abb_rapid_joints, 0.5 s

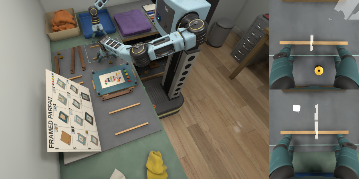R joints 82 67 -110 83 115 -58 4, 468 -348 815, 0 37 -93, 100 0 0, 112, tips 19 -66 131, 19 66 131, -19 66 131, -19 -66 131. L joints 71 -3 -97 62 -94 55 -117, 467 -149 814, 0 -38 -93, -100 0 0, 112, tips 19 66 131, 19 -67 131, -19 -67 131, -19 66 131. Torso joints 704. Base. Camera 541 702 1636, -18 -51 -84, -94 34 -1
T_ROB_R: MoveAbsJ [81.5,66.7,-109.9,82.6,114.7,-58.3,3.8], vmax, fine, tool0;
T_ROB_R: g_MoveTo 111.7;
T_ROB_R: Set_thumb [18.8,-65.8,131.2];
T_ROB_R: Set_index [18.6,66.1,130.9];
T_ROB_R: Set_middle [-18.6,65.9,131.0];
T_ROB_R: Set_ring [-18.6,-66.3,131.3];
T_ROB_L: MoveAbsJ [71.1,-2.6,-97.4,61.8,-93.7,55.3,-116.9], vmax, fine, tool0;
T_ROB_L: g_MoveTo 111.7;
T_ROB_L: Set_thumb [18.6,66.1,130.9];
T_ROB_L: Set_index [18.6,-66.6,131.4];
T_ROB_L: Set_middle [-18.6,-66.6,131.4];
T_ROB_L: Set_ring [-18.6,66.0,130.9];
Set_torso [704.4];
Set_base [0.0,0.0,0.0];

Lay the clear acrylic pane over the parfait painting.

T_ROB_R: MoveAbsJ [81.5,66.4,-109.9,83.2,114.3,-57.9,4.8], vmax, fine, tool0;
T_ROB_R: g_MoveTo 111.6;
T_ROB_R: Set_thumb [18.8,-65.4,131.0];
T_ROB_R: Set_index [18.6,66.4,131.4];
T_ROB_R: Set_middle [-18.6,66.4,131.5];
T_ROB_R: Set_ring [-18.6,-66.2,131.3];
T_ROB_L: MoveAbsJ [71.0,-4.0,-97.3,60.0,-93.5,55.4,-117.3], vmax, fine, tool0;
T_ROB_L: Set_index [18.6,-65.9,131.2];
T_ROB_L: Set_middle [-18.6,-65.9,131.2];
T_ROB_L: Set_ring [-18.6,65.8,131.4];
